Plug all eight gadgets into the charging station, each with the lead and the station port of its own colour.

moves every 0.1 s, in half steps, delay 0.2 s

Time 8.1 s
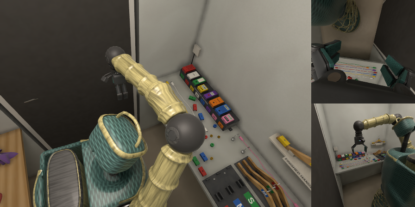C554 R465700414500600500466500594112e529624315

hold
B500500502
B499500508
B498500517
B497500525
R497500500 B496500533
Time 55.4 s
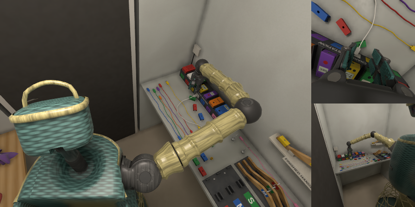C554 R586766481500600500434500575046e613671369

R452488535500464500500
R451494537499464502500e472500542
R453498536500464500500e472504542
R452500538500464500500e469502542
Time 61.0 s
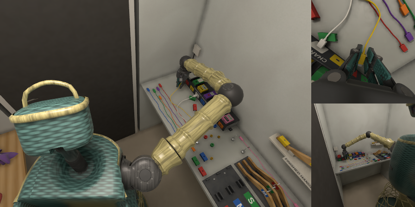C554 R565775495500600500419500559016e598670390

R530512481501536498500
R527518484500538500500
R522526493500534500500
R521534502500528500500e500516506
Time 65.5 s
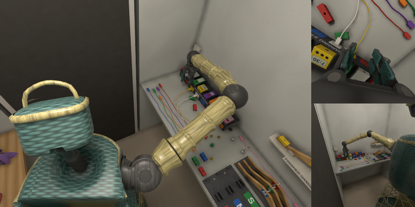C554 R573763496500600500424500565046e601667386

R444498510500464500500
R441498513500462500500
R441498513500464500500
R443498512500464500500
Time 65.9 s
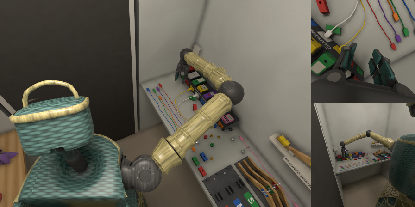C554 R561762499500600500409500541046e597666390

R444500510500464500500e481506523
R443500512500462500500
R443500512500464500500
R443502512502464501500
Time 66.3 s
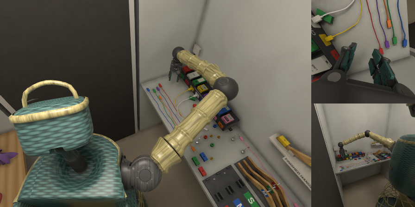C554 R548762501501600499401501515046e592666395

R443508512502464501500
R448518511500464500500e477516527
R453528510500464500500
R461538509500464500500
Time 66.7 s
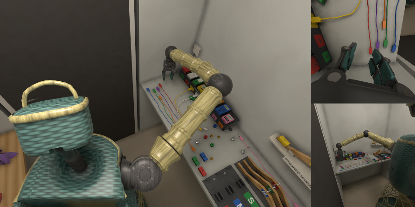C554 R537763504500600500401500488046e586666401

R471544507500464500500
R480554502500468500500
R489558501500474500500e495532512
R497546500500486500500e499528507
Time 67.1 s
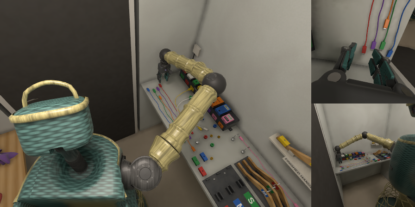C554 R529772506501600499408501461046e581671406

R500526500502496501500
R498508499
R497500497
hold
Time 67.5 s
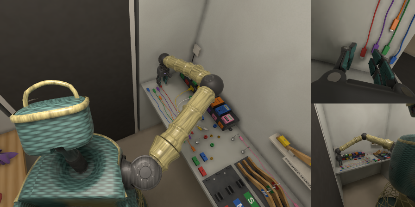C554 R528781506500600500412500453046e580676408

hold
R498514496500500500477
R498530493
R498538493
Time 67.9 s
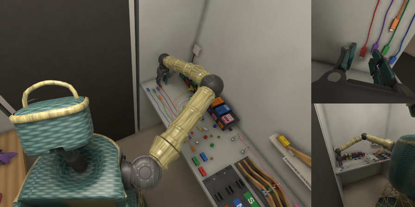C554 R528781506500600500412500453046e581676408

R498536499
R498530499
R498522499e500520506
R498510499500500500500e502510501
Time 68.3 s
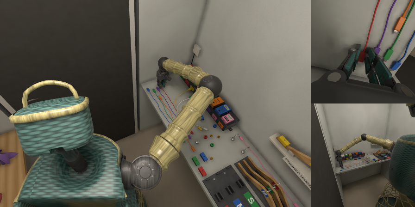C554 R528789505500600500412500453023e580679409

Re500502500
hold
hold
R500504500498500499490
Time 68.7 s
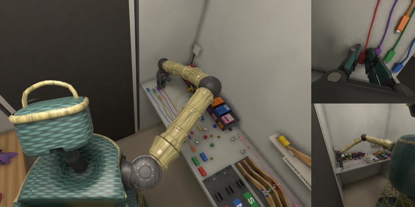C554 R528791505500600500412500453023e580681410

R500504500498500499490
R500504500500500500490
R500504500500500500492
R501504498500500500492
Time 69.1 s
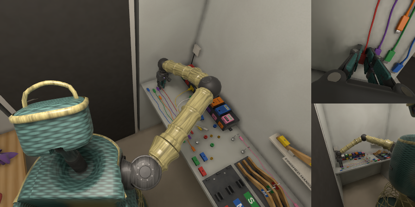C554 R528791505500600500412500453016e580681410

R500504500500500500492
R500498500
R501476498498508499500
R503450500500516500500
R506444500500526500500e509472487
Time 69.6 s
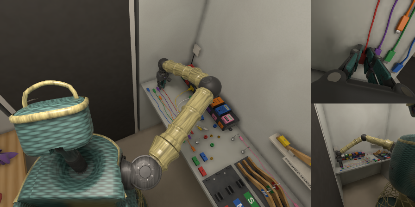C554 R528791505500600499411500454016e580681410

R513454498500534500500e510480488
R520466501500538500500e510484488
R527474502498538499500e510488488
R531478500498538499500e510488488
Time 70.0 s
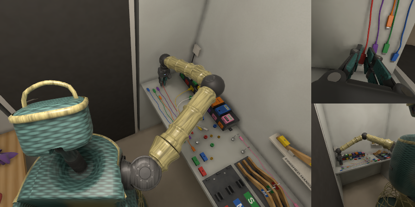C554 R530780505500600500404500473016e581675407

R533480499500538500500
R533484499500538500500
R537490500501538498500
R538494501501536498500
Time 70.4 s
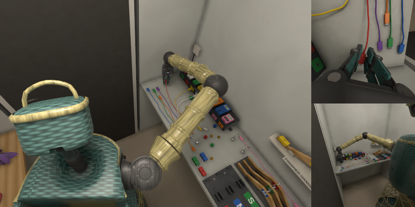C554 R537776505500600499400500502016e584673405

R537496500500536500500e512500489
R537498500498538499500e512504489
R537500500498538499500
R536500501500538500500
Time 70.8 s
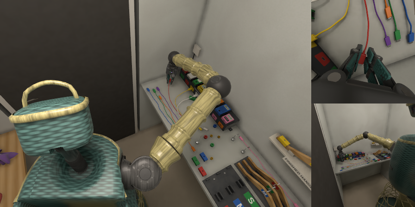C554 R545775505500600500404500530016e586671402

R537502500500538500500
R537502500501538498500
R538504501501538498500e511504491
R537504503500538500500
